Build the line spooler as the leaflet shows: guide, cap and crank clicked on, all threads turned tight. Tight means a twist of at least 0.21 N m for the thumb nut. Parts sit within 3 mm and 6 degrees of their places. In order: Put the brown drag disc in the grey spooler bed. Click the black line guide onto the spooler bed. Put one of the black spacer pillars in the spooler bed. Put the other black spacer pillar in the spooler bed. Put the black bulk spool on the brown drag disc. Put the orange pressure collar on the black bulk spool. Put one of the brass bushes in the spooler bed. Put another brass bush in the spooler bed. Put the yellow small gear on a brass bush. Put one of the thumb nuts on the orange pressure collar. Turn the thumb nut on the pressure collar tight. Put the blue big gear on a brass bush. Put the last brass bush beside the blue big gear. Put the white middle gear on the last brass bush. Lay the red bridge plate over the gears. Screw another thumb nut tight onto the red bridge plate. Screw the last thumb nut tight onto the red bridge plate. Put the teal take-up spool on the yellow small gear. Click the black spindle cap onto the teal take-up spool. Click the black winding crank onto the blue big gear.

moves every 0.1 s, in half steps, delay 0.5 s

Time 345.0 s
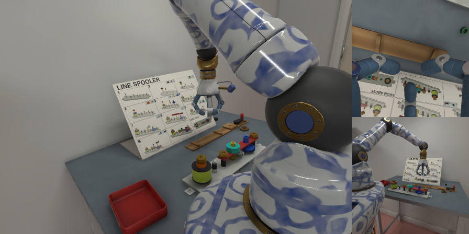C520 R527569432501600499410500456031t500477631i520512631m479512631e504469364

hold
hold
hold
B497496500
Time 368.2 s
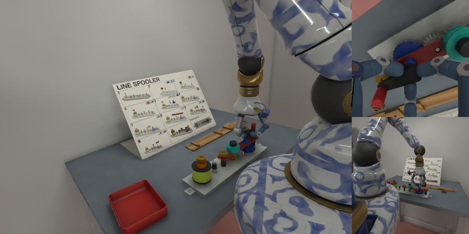C520 R556579403500600500406500533021t500482631i515509630m483510631e528455356

R500510500t500513492i483491487m518488486
R500510500m518488485
R500512500t500513492
R500516500i483491487
R500518500i483490487m519489486
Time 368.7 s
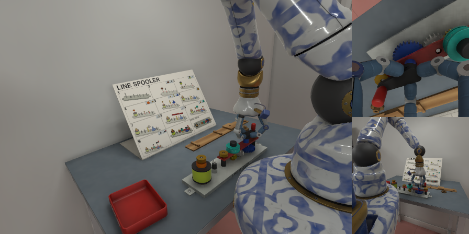C520 R556579403500600500406500533021t500482631i515509630m483510631e528455357

hold
hold
R500508500
R500502500
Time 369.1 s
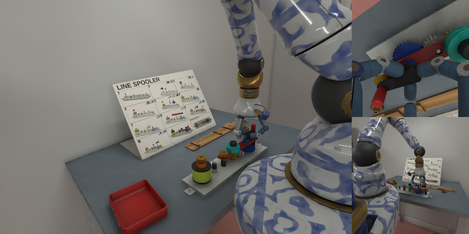C520 R556580403500600501406500533021t500482630i515509630m483510630e528455358

R500498500
R500494500
hold
Rt500510494i487492491m515492490
Rt500509495i489493492m513493492
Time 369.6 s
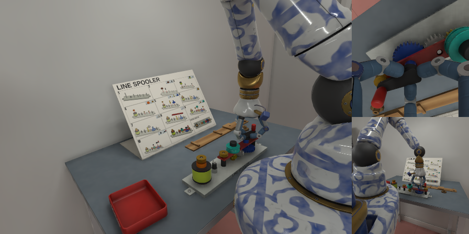C520 R556581403500600501406500533021t500482630i515509629m483510630e528456358

hold
hold
hold
R500502500t500507496i490495494m510494494
